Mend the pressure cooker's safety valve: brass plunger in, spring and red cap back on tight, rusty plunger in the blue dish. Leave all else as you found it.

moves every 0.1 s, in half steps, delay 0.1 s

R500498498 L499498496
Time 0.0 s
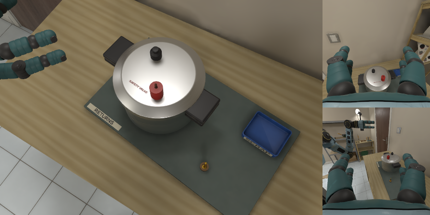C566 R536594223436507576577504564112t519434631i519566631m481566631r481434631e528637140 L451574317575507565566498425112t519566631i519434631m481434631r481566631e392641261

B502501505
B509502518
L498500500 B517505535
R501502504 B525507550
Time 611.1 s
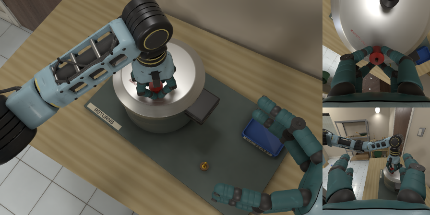C566 R522593277414507551551504586112t519434631i519566631m481566631r481434631e542637196 L489650330500600500598500519013t519516631i519487631m481494631r481508631e425612291

Lt500489495i500519492m500518490r500483490
Lt500489496m500514493r500485492
Lm500514492
hold
Lt499490496
Lt499491497i500516493m500512493r500488494
Lt499490496i500518492m500514492r500486492
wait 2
Lt500495498i500509496m500507496r500493496
Lt500500501i500499500m500500499r500500501
Lt500502500i500498500m500498500r500502500
Lt500504500i500496500m500496500r500504500
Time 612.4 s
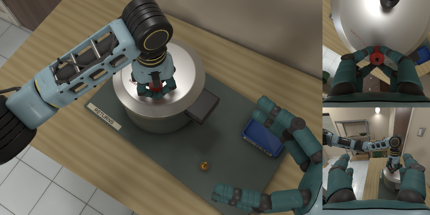C566 R522593277414507551551504586112t519434631i519566631m481566631r481434631e542637196 L489650329500600500598500519014t519516631i519486631m481497630r481505630e425612291

Lt500504500m500496500r500505500
Lt500503500i500497500m500496500
Lt500500499m500496500r500504500
Lt500497499r500503500
hold
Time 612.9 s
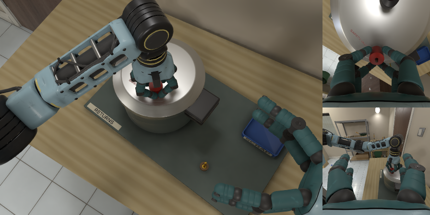C566 R522593277414507551551504586112t519434631i519566631m481566631r481434631e542637196 L489650330500600500598500519019t519518630i519483631m481493629r481511630e425612291

Lr500501500
hold
Li500501500m500500501
Lt499498501i500505500m500501502r500499501
hold
Lt499502501i500505500m500503501r500498501
Li500500499r500497501
Lt500502500i500499500m500503500r500496501
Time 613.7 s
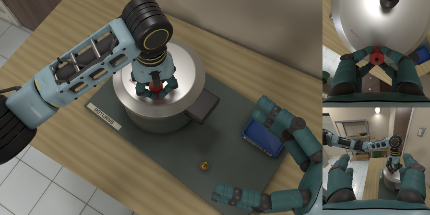C566 R522593277414507551551504586112t519434631i519566631m481566631r481434631e542637196 L489649330500600500598500519016t518518631i519486631m481494631r481510631e425612291

Lr500495500
Lt500499500i500502500m500502499r500498499
Lt500494498i500509497m500508496r500492496
Lt500490496i500515493m500515492r500486492
Lt500489496i500518492m500518490r500482491
Lt500494498i500511496m500511495r500489495
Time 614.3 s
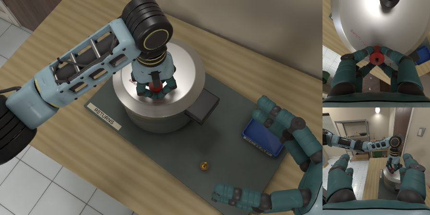C566 R522593277414507551551504586112t519434631i519566631m481566631r481434631e542637196 L489650330500600500598500519011t518515630i519488630m481498630r481505630e425612291

Lt500493498i500513495m500509496
Lt500492497i500514494m500512493r500488494
Lt500491497i500516493m500514492r500487493
hold
hold
